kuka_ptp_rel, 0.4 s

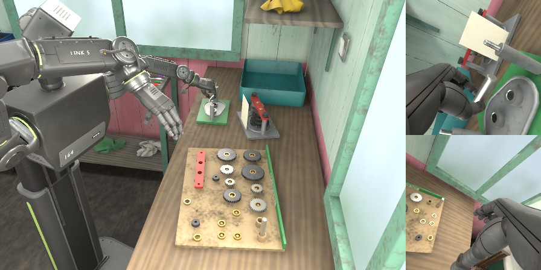R joints 152 18 -113 109 109 -69 83, 424 8 416, 0 0 -100, 100 0 0, 81, tips 13 -10 103, 18 89 104, 3 90 105, -11 90 102, -24 88 86. L joints 98 130 -116 88 114 -15 -57, 212 743 96, 18 42 -89, -94 -19 -28, 4, tips 15 -27 104, 16 -49 105, 5 -38 52, -9 -35 47, -18 -35 43. Torso joints 750. Base. Camera 836 -567 883, -38 73 -57, 89 46 0

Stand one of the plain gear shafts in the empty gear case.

L: PTP_REL {A1 3.99, A2 1.36, A3 -0.92, A4 -2.20, A5 5.76, A6 0.71, A7 6.93}
L: GRIP(0.0)
